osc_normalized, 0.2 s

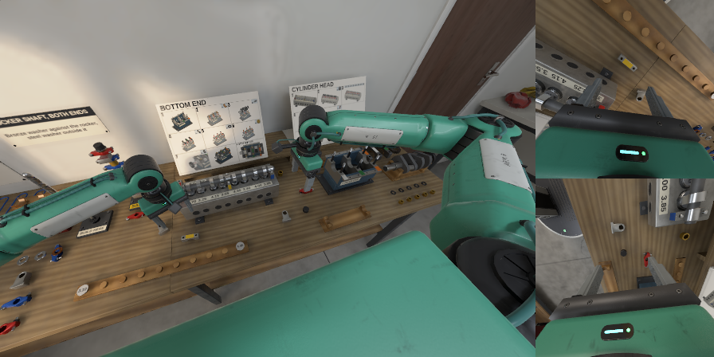R 470 -265 1019, 0 1 -100, 100 0 0, 84. L 503 160 952, 0 0 -100, -36 93 0, 82. Base. Camera 129 -26 1478, 62 -22 -76, -33 -94 0

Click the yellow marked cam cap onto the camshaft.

[0.000, 0.000, 0.000, 0.000, 0.000, 0.223, -0.52, -0.022, 0.000, -0.132, 0.001, 0.001, -0.225, -0.49, 0.000, 0.000, 0.000]
